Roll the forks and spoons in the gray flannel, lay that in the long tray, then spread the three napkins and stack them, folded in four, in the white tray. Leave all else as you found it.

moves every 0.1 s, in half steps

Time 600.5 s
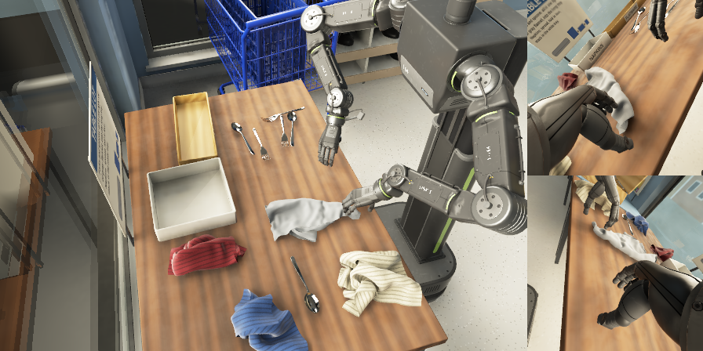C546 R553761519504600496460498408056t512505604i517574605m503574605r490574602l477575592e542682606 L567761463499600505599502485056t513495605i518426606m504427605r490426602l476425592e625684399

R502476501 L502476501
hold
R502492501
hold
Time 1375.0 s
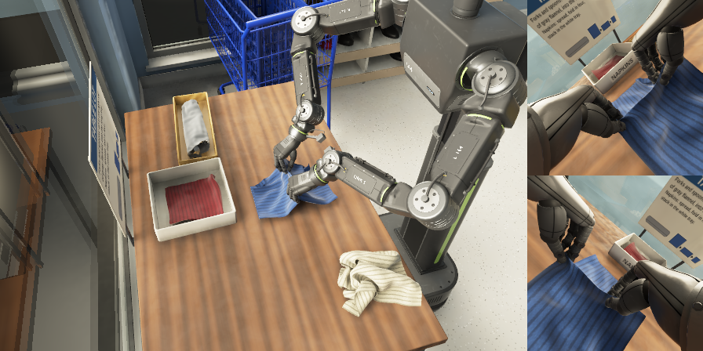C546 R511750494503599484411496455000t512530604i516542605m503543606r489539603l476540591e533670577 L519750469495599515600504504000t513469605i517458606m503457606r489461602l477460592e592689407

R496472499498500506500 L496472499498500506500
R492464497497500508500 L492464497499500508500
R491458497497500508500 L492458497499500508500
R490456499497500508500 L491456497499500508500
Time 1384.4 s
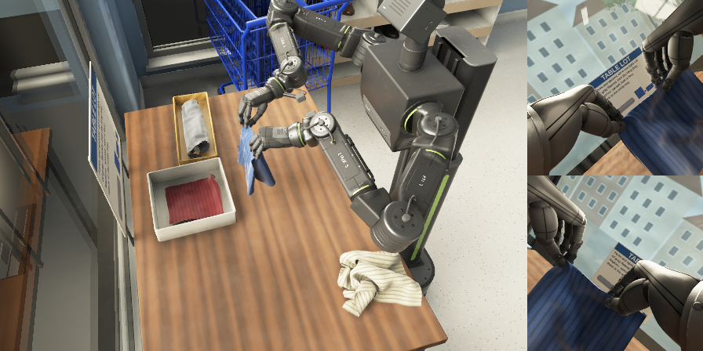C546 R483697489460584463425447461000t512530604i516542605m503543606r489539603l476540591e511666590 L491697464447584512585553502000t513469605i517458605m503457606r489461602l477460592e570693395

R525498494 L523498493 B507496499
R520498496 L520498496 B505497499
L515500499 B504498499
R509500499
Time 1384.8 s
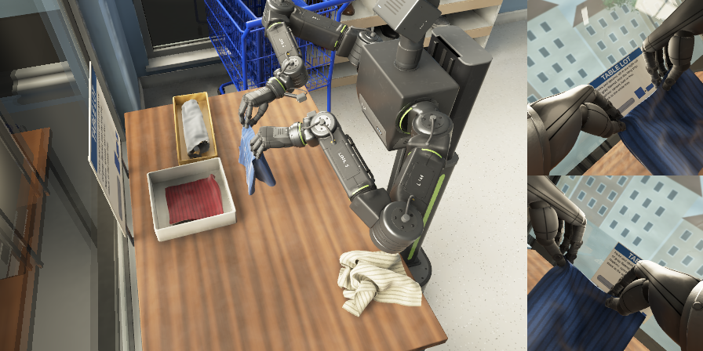C546 R484697489460584464425447461000t512530604i516542605m503543606r489539603l476540591e508665589 L491697464447584512585553502000t513469605i517458605m503457606r489461602l477460592e569692394

hold
hold
hold
hold
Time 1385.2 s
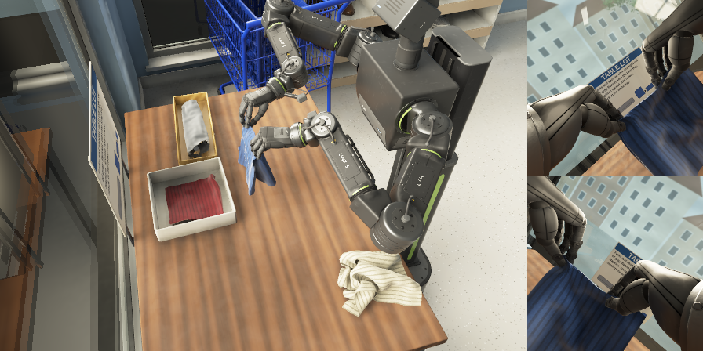C546 R484697489460584464425447461000t512530604i516542605m503543606r489539603l476540591e508665589 L491697464447584512585553502000t513469605i517458605m503457606r489461602l477460592e569692394

L502498501
hold
hold
hold
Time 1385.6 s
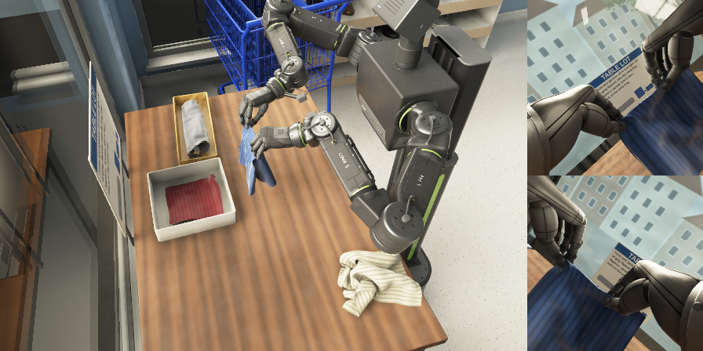C546 R484697489460584464425447461000t512530604i516542605m503543606r489539603l476540591e508665589 L491697464447584512585553502000t513469605i517458605m503457606r489461602l477460592e569692394

hold
hold
hold
hold
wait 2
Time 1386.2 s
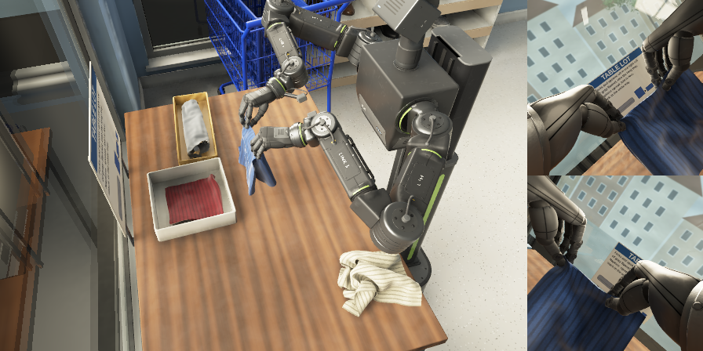C546 R484697489460584464425447461000t512530604i516542605m503543606r489539603l476540591e508665589 L491697464447584512585553502000t513469605i517458605m503457606r489461602l477460592e569692394

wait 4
R499504504 L499504504
R495508509 L495510509
R491518516 L489520515
R484528522 L484526522
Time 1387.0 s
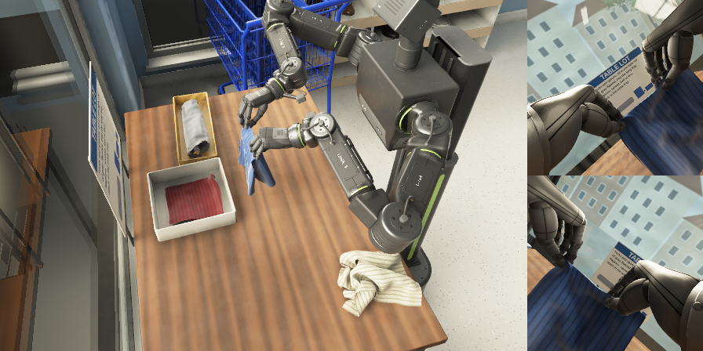C546 R483698490460584464425447461000t512530604i516542605m503543606r489539603l476540591e508666590 L490699465447584512585553502000t513469605i517458605m503457606r489461602l477460592e568693395

R481534525 L479532527
R478538529502500501500 L476536528498498499500
R478538529 L475540530
R476540528 L476538528
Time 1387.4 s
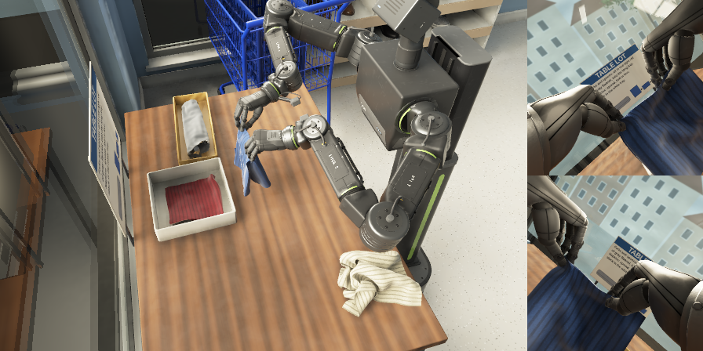C546 R479705494460584464425447461000t512530604i516542605m503543606r489539603l476540591e508671595 L486704469447584512585553502000t513469605i517458605m503457606r489461602l477460592e563697399

R475538525e506522521 L475538525
R474536521 L474536521
R471532511 L471532511499500502500
R470528503500502500500 L468530502
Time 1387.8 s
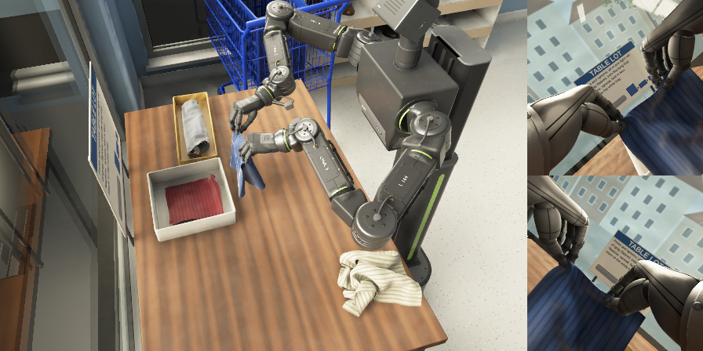C546 R475711498460584464425447461000t512530604i516542605m503543606r489539603l476540591e509675598 L481711473447584511585553502000t513469605i517458605m503457606r489461602l477460592e559701402

R466526495 L466526495
R465526493 L465524491e494506506
R463526490 L464524488
R463524490 L463524490
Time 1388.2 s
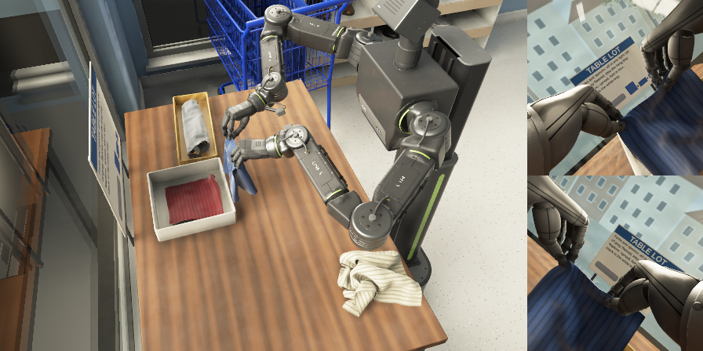C546 R468716497460584465424447461000t512530604i516542605m503543606r489539603l476540591e508678596 L475715472447584511585553502000t513469605i517458605m503457606r489461602l477460592e558703403

R463522490 L463524490
R463522490e491512482 L463522490
R463522492e492508480 L463520490
R461520491 L462518487
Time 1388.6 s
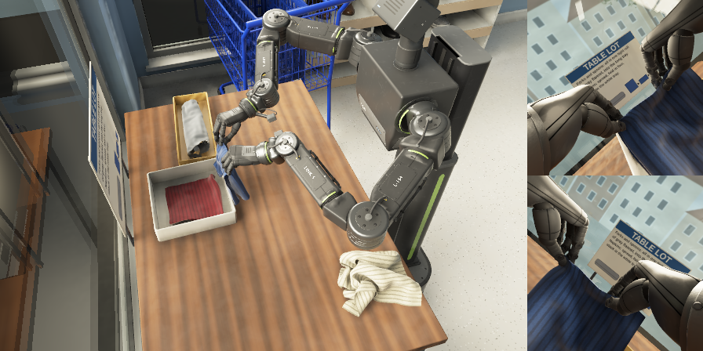C546 R462720495460584465424447461000t512530604i516542605m503543606r489539603l476540591e507680594 L469720470447584511585553502000t513469605i517458605m503457606r489461602l477460592e557704405

R461518491 L461520489
R459518489 L459518489
R459518489 L459518489
R459518489 L459518489
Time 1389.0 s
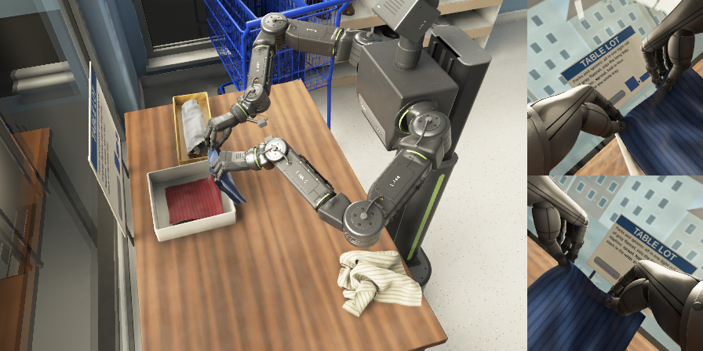C546 R455723493460584465424447461000t512530604i516542605m503543606r489539603l476540591e505682590 L461723468447584511585553502000t513469605i517458605m503457606r489461602l477460592e555706407

R461518489 L461518489
R461516491 L461518489
R461516491e492508474 L462516487e482498517
R461516489 L461516489
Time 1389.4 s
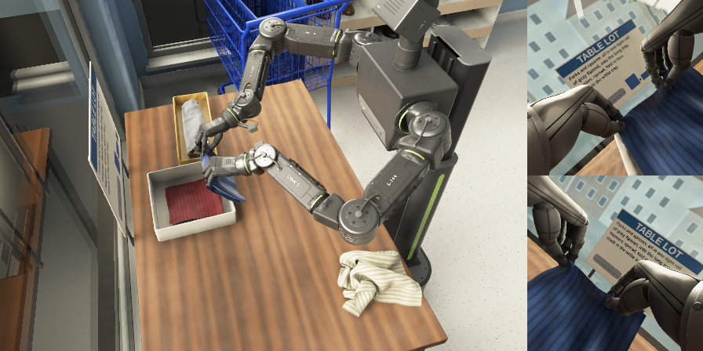C546 R448726491460584465424448461000t512530604i516542605m503543606r489539603l476540591e504684587 L454726467447584511585553502000t513469605i517458605m503457606r489461602l477460592e552707410

R463516490 L463516490
R465518491 L465516491
R466518493 L467516491
R467518491 L467516491
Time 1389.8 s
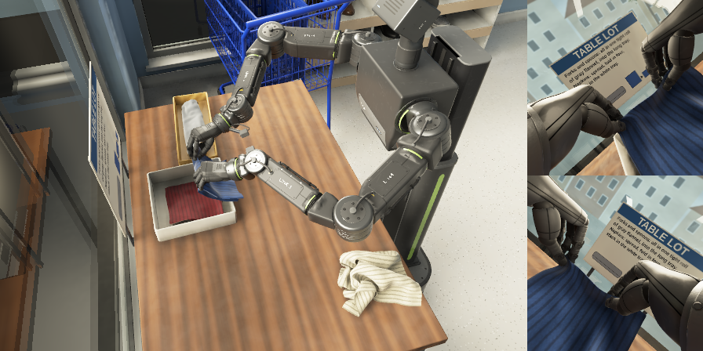C546 R441729490460584465424447461000t512530604i516542605m503543606r489539603l476540591e503686583 L448729465447584511585553502000t513469605i517458605m503457606r489461602l477460592e550707412

R469516492 L469516492
R469516492 L470516490
R469516492 L470516490
R467516491 L467516491
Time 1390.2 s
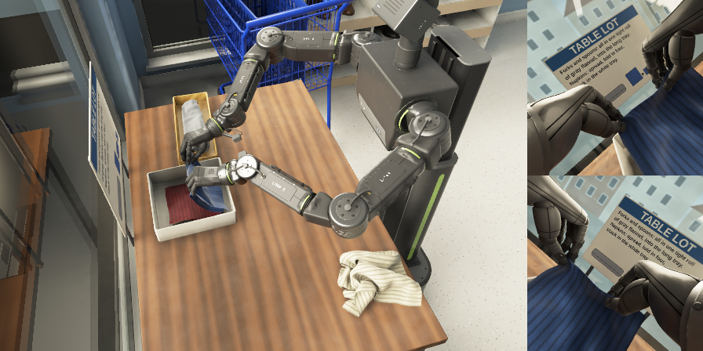C546 R435733488460584465424447461000t512530604i516542605m503543606r489539603l476540591e502688579 L442732463447584511585553502000t513469605i517458605m503457606r489461602l477460592e547708415

R467516491e496508467 L467518491
R467516491 L467518491
R469516492 L470518490
R471520492 L472518491
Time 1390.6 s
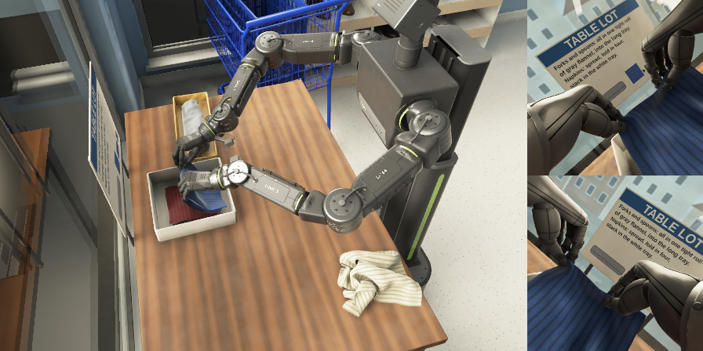C546 R429736487460584465424447461000t512530604i516542605m503543606r489539603l476540591e502690574 L436736462447584511585553502000t513469605i517458605m503457606r489461602l477460592e545708419

R475522494 L475520492
R477524494 L477524494
R480528496 L480528496
R482530496 L482530496
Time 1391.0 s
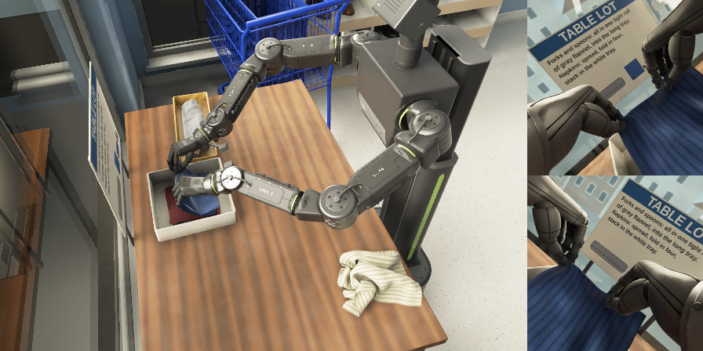C546 R425740485459584465424447461000t512530604i516542605m503543606r489539603l476540591e501693570 L432740461447584511585553502000t513469605i517458605m503457606r489461602l477460592e543709423

R484532497 L483532494
R484532497 L485532495
R485532495 L485532495
R485532495 L485532495
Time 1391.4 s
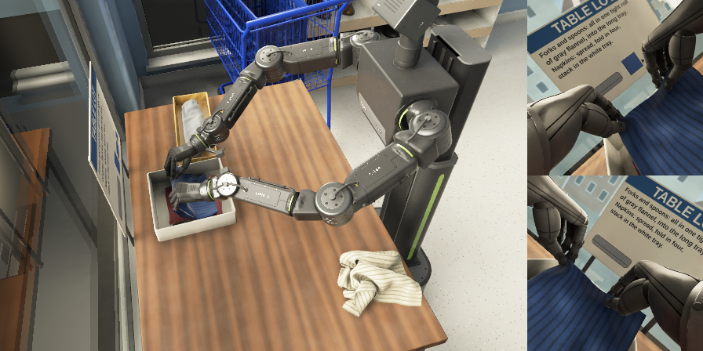C546 R422746485460584465424447461000t512530604i516542605m503543606r489539603l476540591e502698565 L428746460447584511585553502000t513469605i517458605m503457606r489461602l477460592e541711427

R484532497 L483532494
R482532496 L483532494
R484534497 L485532495
R484532497 L484532497
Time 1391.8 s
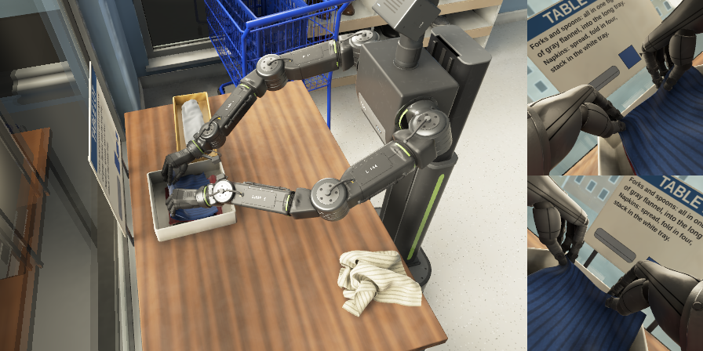C546 R418751484460584465424447461000t512530604i516542605m503543606r489539603l476540591e503703560 L425751459447584511585553502000t513469605i517458605m503457606r489461602l477460592e539713433

R485532495 L485532495
R482530496 L484532497
R483530494 L486532498e476498553
R487528496 L487528496e476496560
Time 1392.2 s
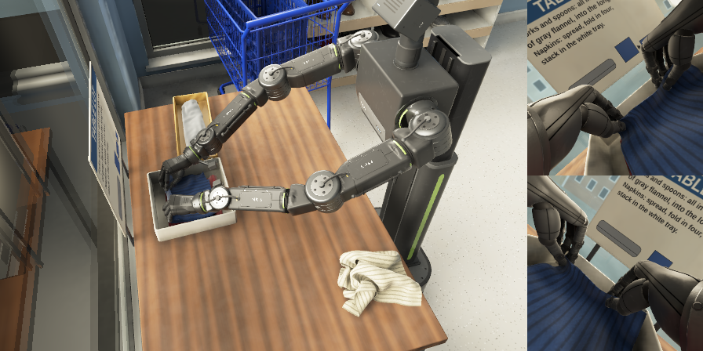C546 R415757483460584465424447461000t512530604i516542605m503543606r489539603l476540591e505707552 L422757458447584512585553502000t513469605i517458605m503457606r489461602l477460592e536713440

R492524497 L491522497
R496516499 L495512496
hold
R504502501
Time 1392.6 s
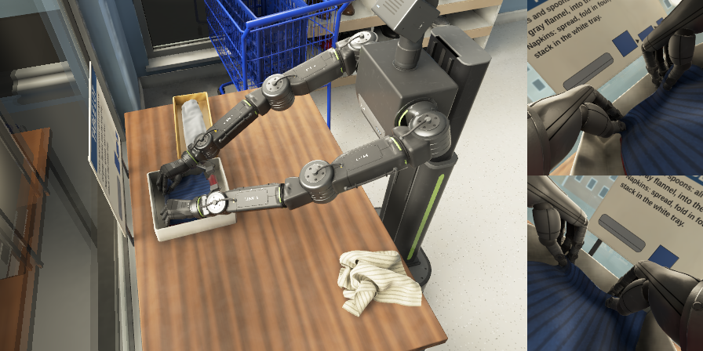C546 R413761482460584465424447461000t512530604i516542605m503543606r489539603l476540591e508711544 L420761457447584511585553502000t513469605i517458605m503457606r489461602l477460592e533712448

hold
hold
hold
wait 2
Rt503519493i500488495m501495497r500501500l500501501 Lt502479492i499512495m500506497r500499500l500498500
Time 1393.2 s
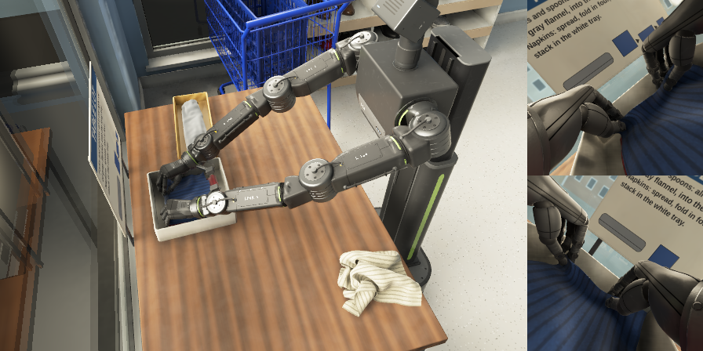C546 R413761482459584465424447461000t512530604i516542605m503543606r489539603l476540591e508711543 L419761457447584511585553502000t513469605i518458605m503457606r489461602l477460592e533712448

Rt502508497i501499499m501503499r500507500l499508501 Lt501491496i500501499m500498499r500493501l498492501
Rt501495500i502511500m501511500r499514501l499516501 Lt500505499i500488501m500489500r499484501l499484501
Rt501490500i502514500m500511499r500518500l500516500 Lt499510500i499485501m501490499r499483500l500483500
Rt501488501i503514499m500511500 Lt499513500i499483500m500488499r501488500l501489499
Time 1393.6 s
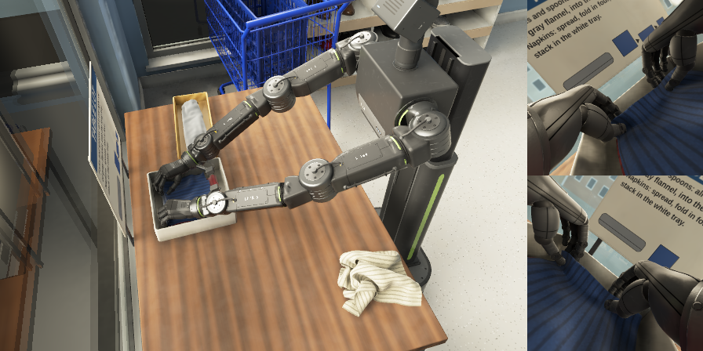C546 R413761482459584465424447461016t512525604i516553605m503553605r489554603l476556592e508711543 L419761457447584511585553502015t513475605i518446606m503447605r488446603l476444593e533712448

Rt500493501i501508500r501507499l501506499 Lt499508500i500492499m500494500r501494499l501495499
Rt500498500i501502500m500503500 Lt500502500i500498499l501497499
Rl501502500 Li500502499
Ll500499500
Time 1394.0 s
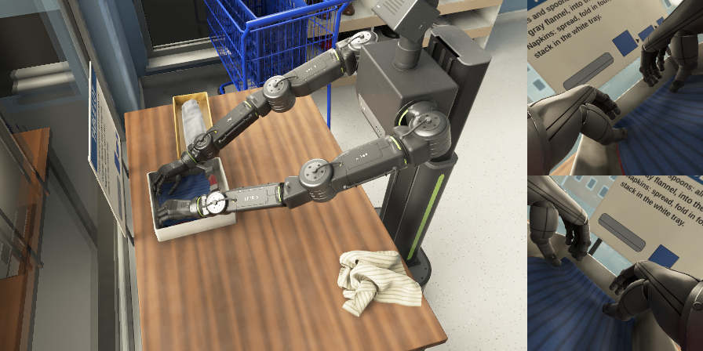C546 R413761482459584465424447461024t513521605i518558605m503558605r489558602l476560592e508711543 L419761457447584511585553502024t512479605i517442605m503442606r489442602l477441591e533712448

Li500501500
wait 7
R506492502 L506494502
R506488502 L506488502
R506480502 L506482502
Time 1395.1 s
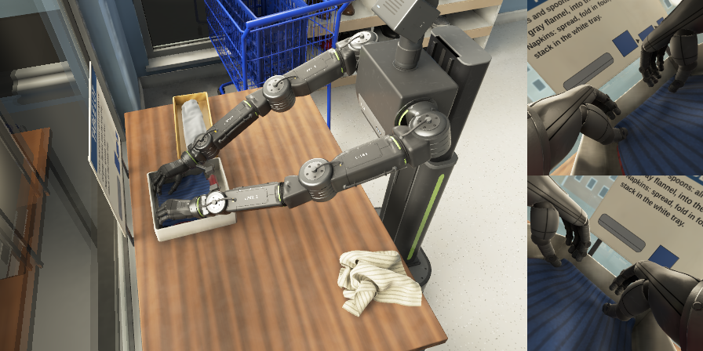C546 R412760482459584465424447461024t513521604i518558605m503558605r490558602l477560592e508711543 L419760457447584511585553502024t513479605i517443605m503442606r489442602l477440592e533712449

R506478502 L506476502
R506474502 L506474502
R503472503 L506472502
R506468502 L508468501
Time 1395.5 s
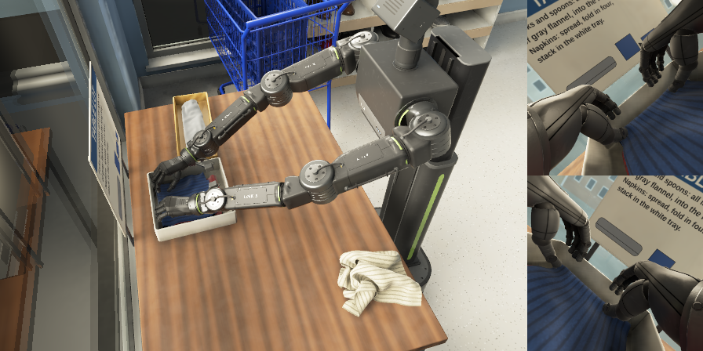C546 R412757482459584465424447461024t513521604i518558605m503558605r490558602l477560592e506708547 L419757457447584511585553502024t513479605i517443605m503442606r489442602l477440592e533710445

R508464503 L508464501
R509458503 L512456502
R511452504 L514452502500500500500
R511450506 L514450502
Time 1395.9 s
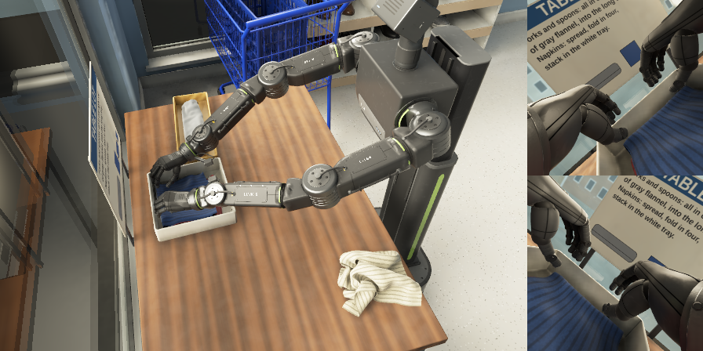C546 R413750482459584465425447461024t513521604i518558605m503558605r490558602l477560592e504702552 L420750457447584511585553502024t513479605i517443605m503442606r489442602l477440592e534708439

R513450504e489452522 L513450504
R518452508e491450528 L520452504
R527454513 L530454504
R538456519 L543456504
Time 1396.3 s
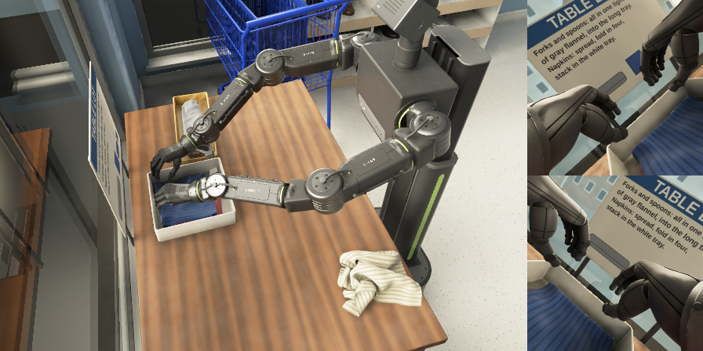C546 R415743483459584465424447461024t513521604i518558605m503558605r490558602l477560592e501694558 L422742458447584511585553502024t513479605i517443605m503442606r489442602l477440592e536705432

R547458524 L553458505
R553460526 L559460505e530486440
R556462527 L562462504e531490445
R556460527 L562462504e532486447
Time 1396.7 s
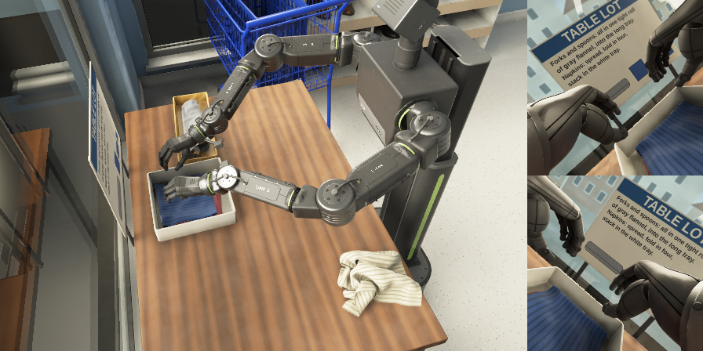C546 R423736487459584465424447462024t512521604i518558605m503558605r490558602l477560592e501687569 L431736458447584510585553502024t513479605i517443605m503442606r489442602l477440592e542703421

R554460528 L562462504
R554462528 L562462504
R554462528e510464547 L560462503
R554462526 L560462503
